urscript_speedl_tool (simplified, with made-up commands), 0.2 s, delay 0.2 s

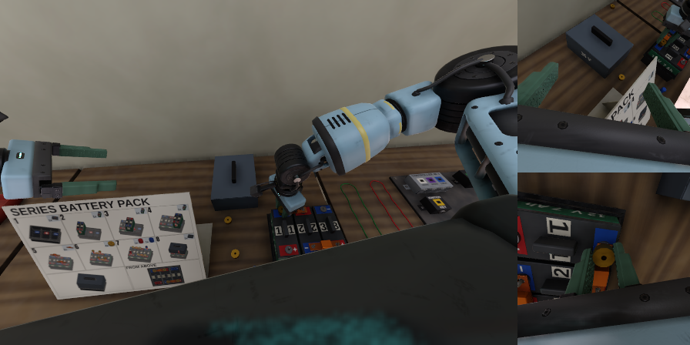R 74 488 271, 0 100 1, -46 -1 89, 26. L -340 279 256, 64 57 51, 62 1 -79, 110. Base. Camera 613, 0 75 66, 100 0 0

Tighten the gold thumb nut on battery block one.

right: speedl(in_tool([0.000, 0.000, 0.000, 0.01, 0.00, 2.04]), a=5)
right: rq_move(217)
left: speedl(in_tool([0.000, 0.000, 0.000, 0.00, 0.00, 0.00]), a=5)
left: rq_move(0)
set_base([0.000, 0.000, 0.00])
